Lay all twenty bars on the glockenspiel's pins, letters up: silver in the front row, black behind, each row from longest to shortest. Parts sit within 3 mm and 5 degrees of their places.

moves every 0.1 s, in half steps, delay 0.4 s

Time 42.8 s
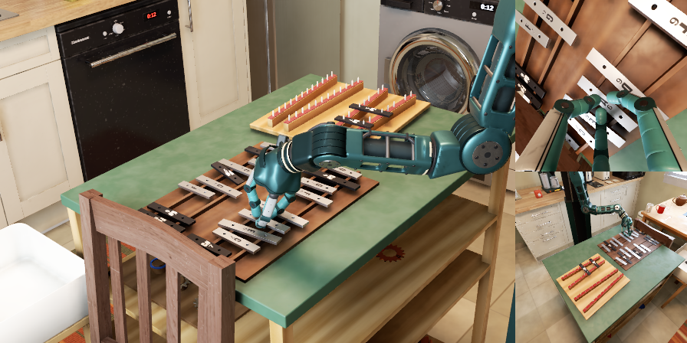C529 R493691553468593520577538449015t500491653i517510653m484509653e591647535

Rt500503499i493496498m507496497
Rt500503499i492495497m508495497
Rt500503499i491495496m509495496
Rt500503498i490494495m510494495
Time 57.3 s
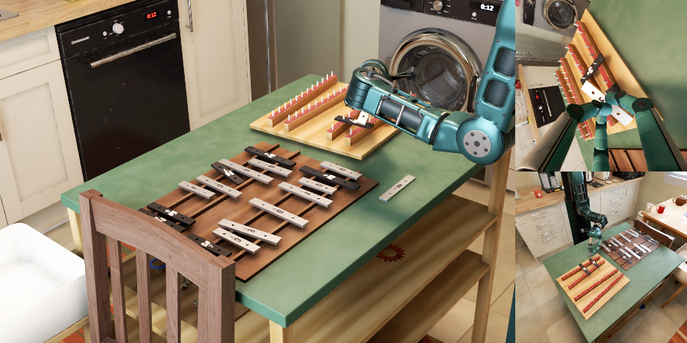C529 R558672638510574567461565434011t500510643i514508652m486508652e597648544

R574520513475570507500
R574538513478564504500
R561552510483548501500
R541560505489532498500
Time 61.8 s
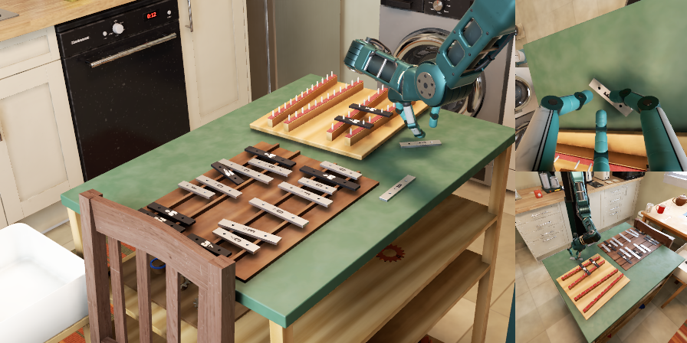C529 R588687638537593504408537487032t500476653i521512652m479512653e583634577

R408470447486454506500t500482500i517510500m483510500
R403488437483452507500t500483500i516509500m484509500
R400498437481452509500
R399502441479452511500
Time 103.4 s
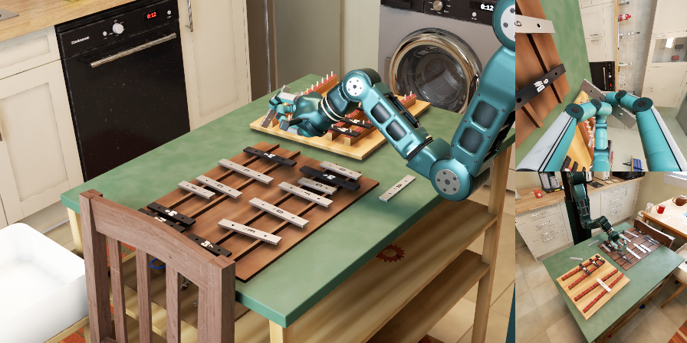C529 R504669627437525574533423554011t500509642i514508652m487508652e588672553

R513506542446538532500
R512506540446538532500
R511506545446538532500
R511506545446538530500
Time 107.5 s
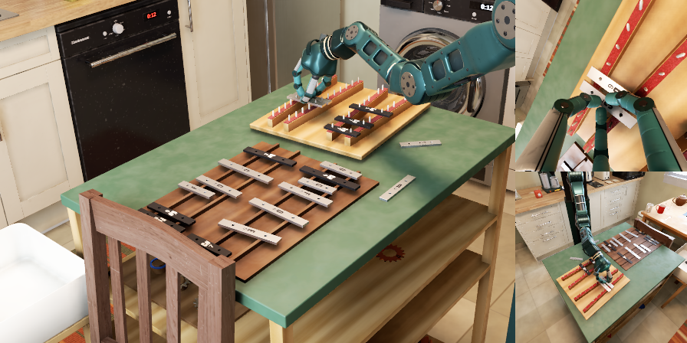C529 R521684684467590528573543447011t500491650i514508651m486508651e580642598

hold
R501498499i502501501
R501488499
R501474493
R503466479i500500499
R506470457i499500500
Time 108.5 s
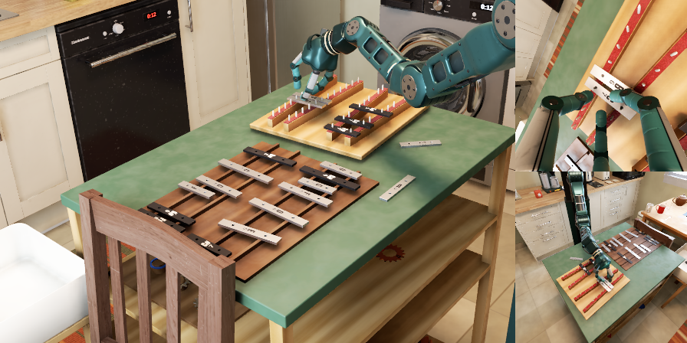C529 R522679681467590528573543447030t500477653i521512653m479512653e580644596

R518500384
R519502383
R519502383497500500500
R521502384
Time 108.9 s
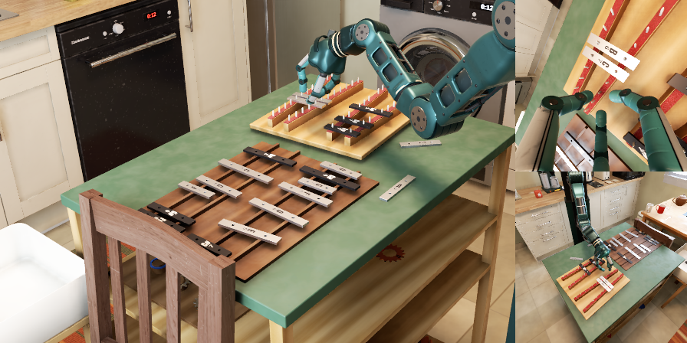C529 R525675663466590528573544447030t500477653i520512653m479512653e584658583

R521502384499498501500
R520504386
R516510393497498500500
R515520406
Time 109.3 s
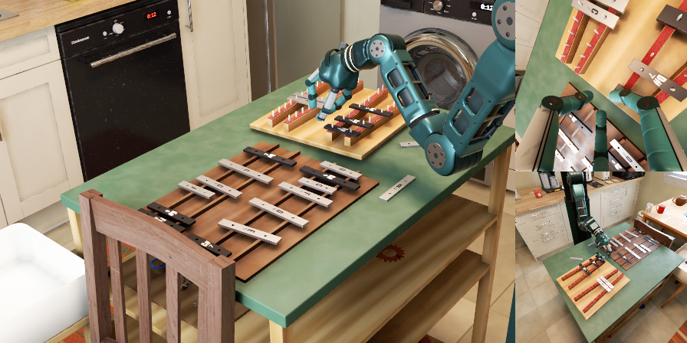C529 R529675638466590527573544447030t500477653i520512653m479512653e589668566

R512532427
R507540450
R504540474
R501534490
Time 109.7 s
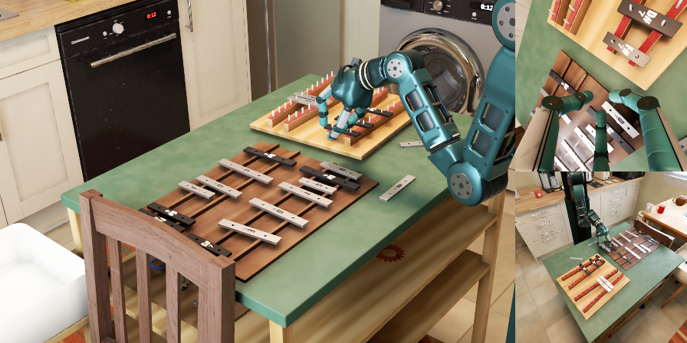C529 R534676614465590527573544448030t500477653i520512653m479512653e597674548

R500520497
hold
hold
hold
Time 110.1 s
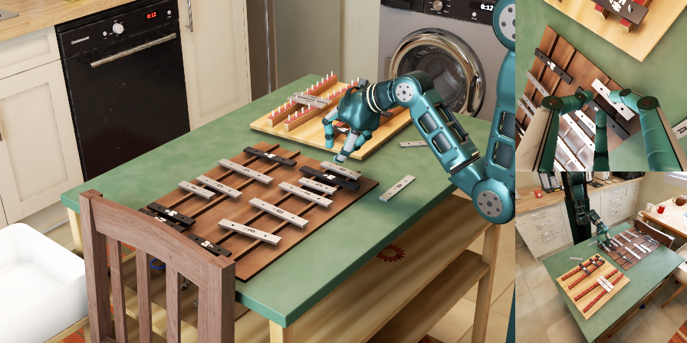C529 R536684602465590526573544447030t500477653i520512653m479512653e606676537

R501512501499502501500
R501522501
R500524500
R500518500
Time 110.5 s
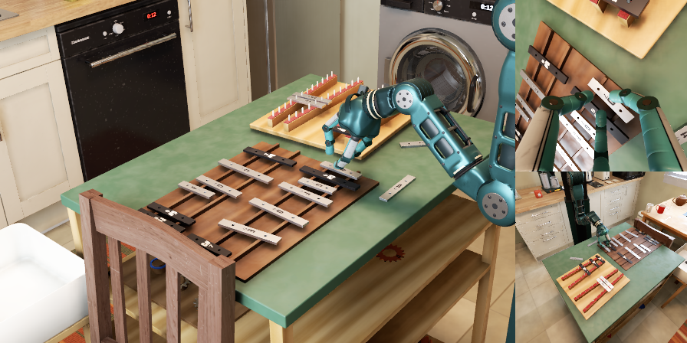C529 R536686602465590526573544447030t500477653i520512653m479512653e607676535

hold
R500502500
hold
hold
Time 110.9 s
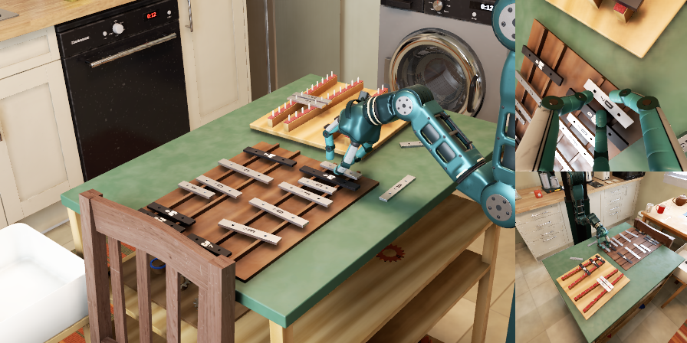C529 R536690602465590526572544446030t500477653i520512653m479512653e608676534

Rt500506500i495497500m505497500
hold
Rt500506500i495497500
Rt500506500i494497500m505497500
Rt500505500i499499500m501500500
Rt500506500i499499499
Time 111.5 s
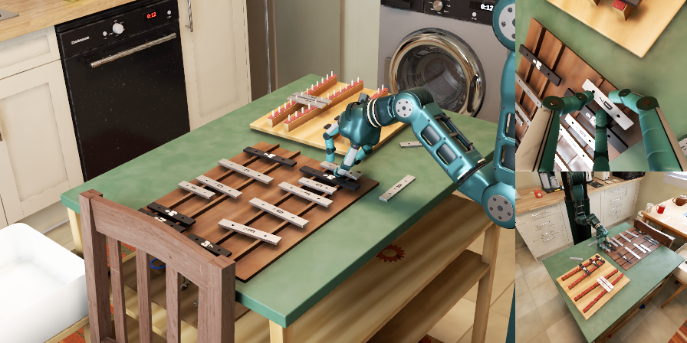C529 R536691602464590526572544447025t500480653i518511653m481511653e609676533

Rt500506500m500500499
Rt500506500
Rt500506499
Rt500503498i495497498m505497498
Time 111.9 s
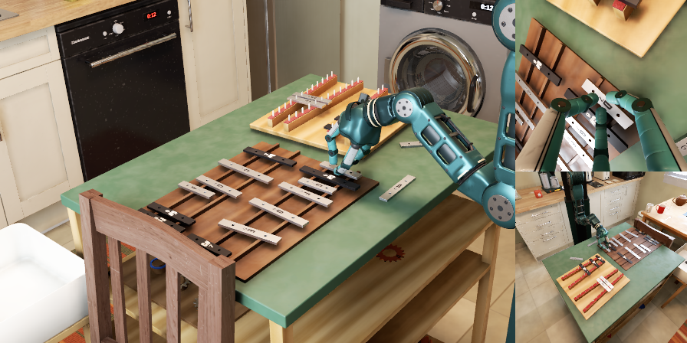C529 R536691602464590526572544447016t500487653i516509654m484509653e609676533

Rt500503497i491495496m509495496
Rt500503498i491495496m509495496
Rt500503498i491495496m508495496
Rt500503499i490494496m509495496
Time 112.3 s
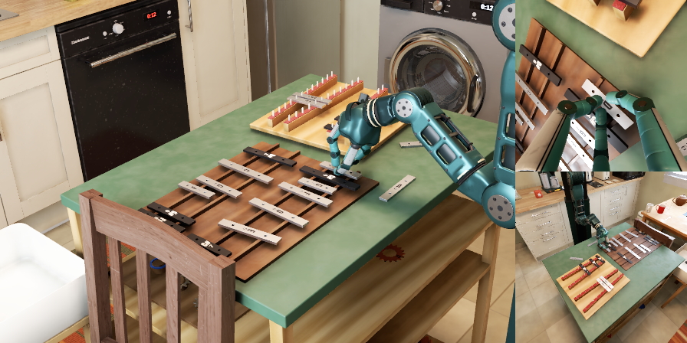C529 R536691602464590526572544447012t500494652i515509653m483510653e609676533

Rt500503499i489494495m510494496
Rt500503499i488493494m511493495
Rt500503499i487493493m513493494
Rt500503498i486492492m514492493
Ri485491491m515492492
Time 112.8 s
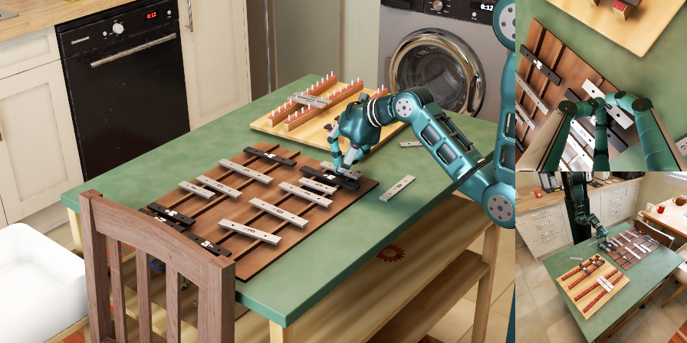C529 R536691602464590526572544447007t500498650i514508652m486508652e609676533

Rt500503498i484491491m516491491
Rt500503498i483490490m517490490
Rt500503498i482490489
Rt500503498i481489488m519489489
Rt500503498i480488487m520489488
Rt500503498i479488486m521488487
Rt500503498i478487485m522488486
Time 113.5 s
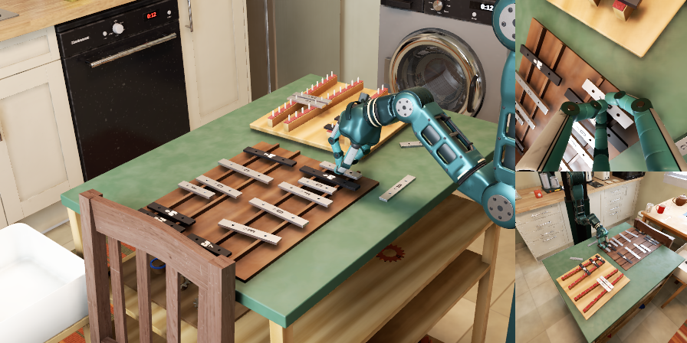C529 R536691602464590526572544447007t500504646i513508653m486508653e609676533

Rt500503498i477487484m523487485
Rt500503498i476486483m524486484
Ri475486482m524486483
Ri474485482m525485483
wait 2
R499484501
R497464506
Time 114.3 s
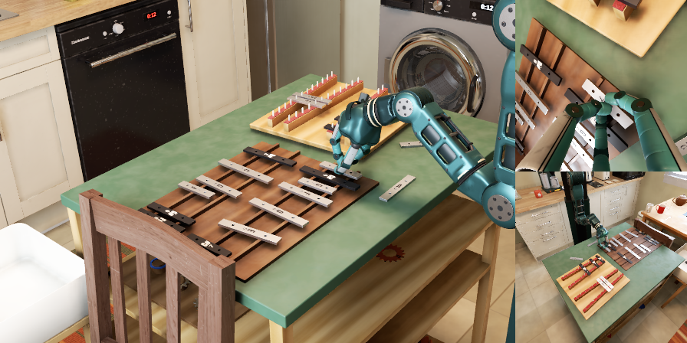C529 R536691602464590526572544447011t500509643i513508653m486508653e609676533

R494448524m525485482
R490444547
R480452579500498500500
R474468603500496500500
R472482618501496499500
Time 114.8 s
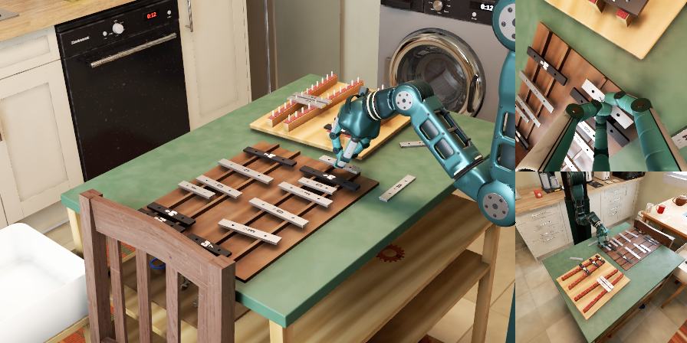C529 R536686603464590526572544447011t500510643i513508653m486508653e607676535

R471492619501496499500
R471496619503496500500
R472498620503496500500
R472500620503496500500
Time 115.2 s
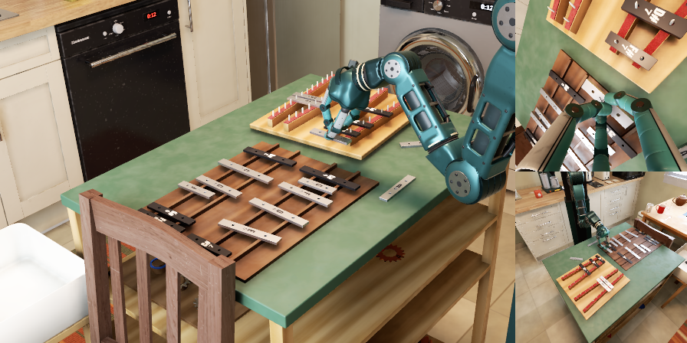C529 R531677621464590525573544448011t500510643i513508653m486508653e596674551

R471500619503496500500
R472500615
R474500603504498501500
R480502582
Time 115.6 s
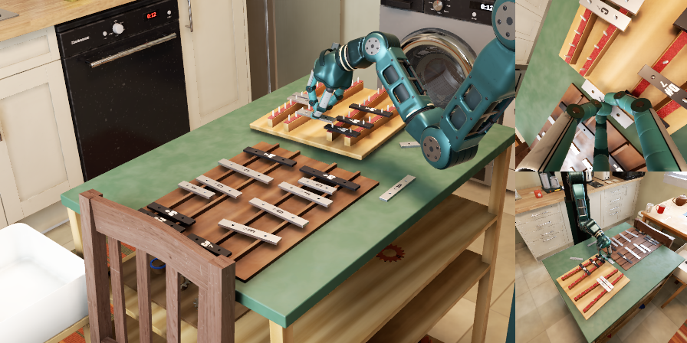C529 R525676647464590524576543451011t500509643i513508653m486508653e587666571

R485504562
R491510537
R495516520
R498514509
